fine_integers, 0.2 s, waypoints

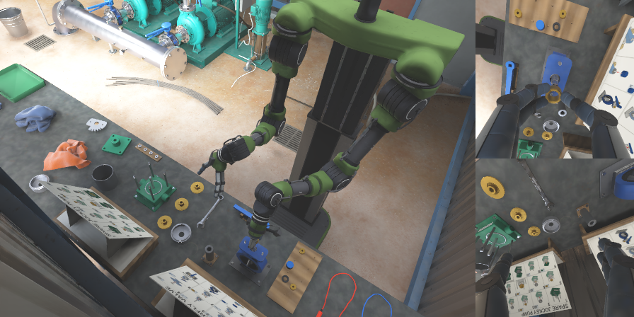R 518 -268 1103, 49 -7 -87, 30 95 9, 126, tips 0 -75 145, 12 74 146, -12 74 147. L 599 34 1089, 0 0 -100, 98 21 0, 16, tips 0 17 145, 12 -15 147, -12 -16 146. Base. Camera 1047 241 2207, -51 -35 -79, -60 80 3
51806,-26810,110297,4286,25861,164,12610,0,-7490,14529,1151,7397,14640,-1152,7402,14654,59858,3399,108925,-19753,-24377,-34,1600,0,1733,14476,1151,-1520,14693,-1151,-1633,14640,0,0,0

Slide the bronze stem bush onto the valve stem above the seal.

51803,-26838,110291,4287,25864,164,12610,0,-7514,14519,1151,7353,14680,-1152,7383,14621,59916,3442,108452,-19695,-24306,-79,136,0,584,14042,1151,-416,14292,-1151,-819,14329,3,-1,0
